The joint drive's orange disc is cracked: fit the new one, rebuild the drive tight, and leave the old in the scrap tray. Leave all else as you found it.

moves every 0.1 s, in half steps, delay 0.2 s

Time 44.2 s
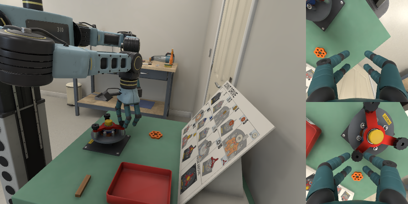C520 R486574401500600500445500583029t519477630i519523631m481522630r481478630e444512337 L481564453500600500443500582032t519524631i519476631m481476631r481524631e467506528

hold
Rt500505500r500504500
Rt500501500i500500501m500496500r500504500
Ri500501500m500496501r500504501
hold
Rt500503500i500496499m500499500r500501500
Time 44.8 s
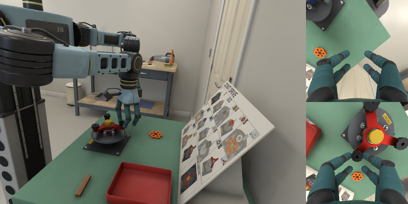C520 R486574401500600500445500583024t519481631i519520632m481518631r481482631e444512337 L481564453500600500443500582032t519524631i519476631m481476631r481524631e467506528

Rt500506498i500490497m500495497r500505497
Rt500509497i500486496m500490496r500510496
Rt500509497i500485495m500490496r500510496
R495500503500480500500t500510497i500485495m500492497r500508497
R490498506500444500500
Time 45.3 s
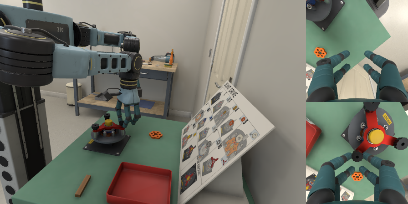C520 R486574401500600500445500583021t519482631i519519631m481511629r481489629e444512337 L481564453500600500443500582032t519524631i519476631m481476631r481524631e467506528

R485498510500408500500
R483498510500386500500
R479498509500378500500
R478498506500376500500
R477498502500374500500
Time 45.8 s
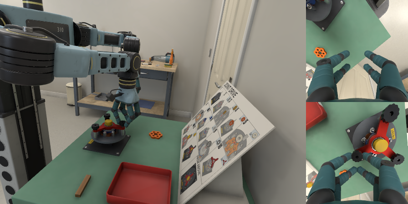C520 R485574402500600500413500549020t519482631i519519631m481507627r481493627e444512337 L481564453500600500443500582032t519524631i519476631m481476631r481524631e467506528

R476500498500374500500
R480500497500394500500
R486500496500432500500
R492496498
R494494498
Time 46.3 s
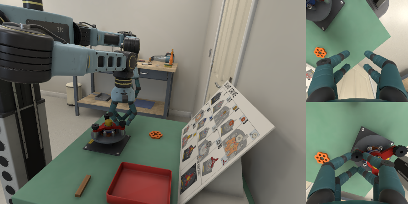C520 R481574403500600500404500471020t519482631i519518631m481507627r481493627e444511336 L481564453500600500443500582032t519524631i519476631m481476631r481524631e467506528

R496490499
R496486499
R496480499500500500500
R496476499
R496480499
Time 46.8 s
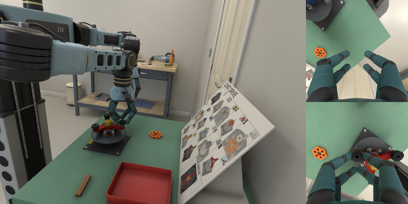C520 R480573403500600500407500462020t519482631i519518631m481507627r481493627e444510336 L481564453500600500443500582032t519524631i519476631m481476631r481524631e467506528

R498486499
hold
hold
hold
R494482492 L492492483500504500500
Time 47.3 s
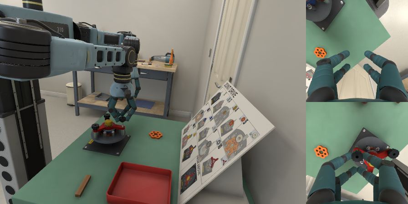C520 R480570403500600500407500462020t519482631i519519631m481507627r481493627e444509336 L481564453500600500443500582032t519524631i519476631m481476631r481524631e467506528

R484466481 L485486463500510500500
R464458455e471472453 L474488429500522500500
R445464427e451474429 L465496397500532500500
R425486401 L456508372500540500500e563500380
R415510386 L451518360500544500500e558508360
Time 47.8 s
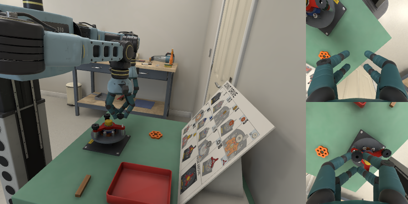C520 R478565399500600500407500462020t519482631i519519631m481507627r481493627e442507333 L479562447500600500449500586032t519524631i519476631m481476631r481524631e469506524

R409536382 L452524363500544500500e546510359
R410556387 L454532378498542499500e531516370
R416578397 L465532406498534499500e518520403
R425594409 L476532436496526499500e508516432
R441604428 L485522465e503512466
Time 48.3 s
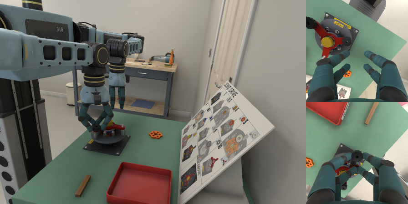C520 R462570378501600501407501462020t519482631i519519631m481507627r481493627e424506314 L471566421499600501475499597033t519524631i519476631m481476631r481524631e480508498

R456606449
R473590470
R483572485
R493548494
R496532499
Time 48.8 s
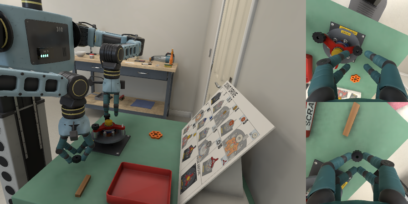C520 R452589365500600501407500462020t519482631i519519631m481507627r481493627e409512306 L468570414500600500484500599033t519524631i519476631m481476631r481524631e481510490

R498518501
R498510501
hold
R498502501
hold
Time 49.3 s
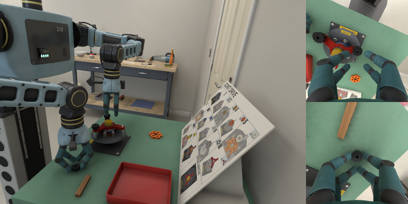C520 R452595364500600500407500462020t519482631i519519631m481507627r481493627e408514307 L468570414500600500484500599033t519524631i519476631m481476631r481524631e481510490

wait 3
L499500504
R499498504
hold
L499500504
hold
hold
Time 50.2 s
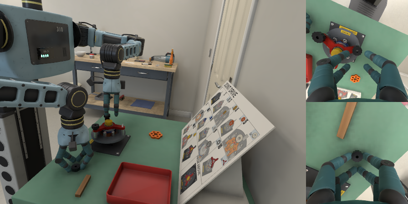C520 R451595365500600500407500462020t519482631i519519631m481507627r481493627e408515307 L468570415500600500484500599033t519524631i519476631m481476631r481524631e481510490

hold
R499500502t500505499i500493498m500499500r500501500 L499510502501502498500
Rt500501500i500501500m500501500r500501500 L499520504
R499502502t500498500i500502500m500502500r500498500 L497526503
Rt500496500i500504500m500504500r500496500 L497526503t500495500i500505500m500505500r500495500
R498498501t500492499i500506499m500511501r500489501 L498518501
R498494501t500492500i500507500m500513503r500487503 L499512502500492500500t500494500i500505500m500505500r500495500
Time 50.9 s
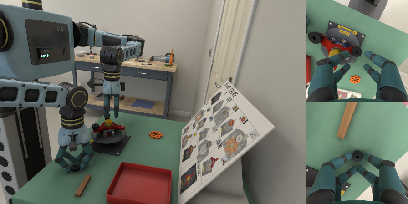C520 R452595365500600500407500462023t519482631i519521631m481508628r481493628e409515307 L469572415500600500485500599033t519524631i519476631m481476631r481524631e481511490

R498484501t500493500i500506500m500512503r500488503 L496504507500450500500t500495500i500505500m500505500r500495500
R499474502t500499500i500501500m500508502r500491502 L491500516500402500500t500497499i500505499m500504499r500496499
R499462502t500502500i500498500m500505501 L486498521500364500500t500490496i500516494m500515494r500485494
R499458502 L482500522500346500500t500482492i500527487m500525488r500475488
R499466502 L479500517500338500500t500480491i500531484m500526486r500474486
